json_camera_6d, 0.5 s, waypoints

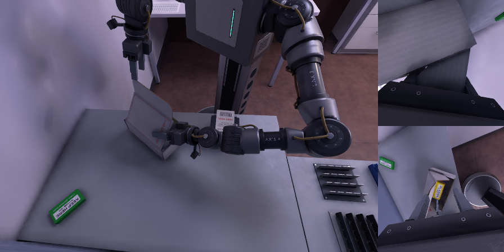R -180 -194 639, -16 66 73, 16 -72 68, 59. L -105 22 712, -86 -10 50, -51 24 -83, 73. Base. Camera 701, -5 -57 -82
{"right": {"position": [-0.180, -0.194, 0.639], "rotation": [-0.974, -0.228, -0.006, 0.163, -0.716, 0.678], "gripper": 0.059}, "left": {"position": [-0.105, 0.022, 0.712], "rotation": [0.039, 0.967, 0.252, -0.508, 0.236, -0.828], "gripper": 0.073}, "base": [0.000, 0.000, 0.000]}

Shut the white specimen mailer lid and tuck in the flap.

{"right": {"position": [-0.137, -0.112, 0.602], "rotation": [-0.732, -0.542, 0.413, 0.680, -0.617, 0.395], "gripper": 0.071}, "left": {"position": [-0.109, 0.019, 0.717], "rotation": [0.046, 0.971, 0.234, -0.531, 0.223, -0.818], "gripper": 0.062}, "base": [0.000, 0.000, 0.000]}
